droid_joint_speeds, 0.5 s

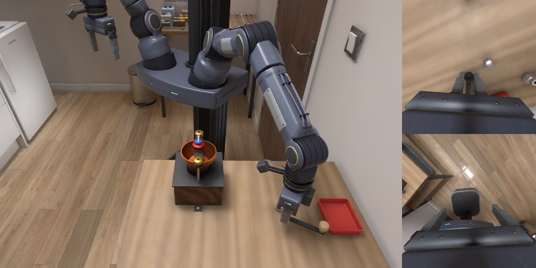R joints -4 17 33 106 -26 73 47, 367 -86 1129, 0 0 -100, 0 -100 0, 110. L joints 43 55 -23 50 9 61 41, 413 674 873, 0 -1 -100, -99 -14 0, 21. Torso joints 585. Base. Camera 924 778 1500, -63 -49 -61, -61 79 0

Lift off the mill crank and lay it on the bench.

[0.00, 0.00, 0.00, 0.00, 0.00, 0.00, 0.00, 0.00, 0.06, 0.14, 0.02, -0.10, 0.02, -0.04, -0.02, 0.69, 0.000, 0.000, 0.000, 0.000]
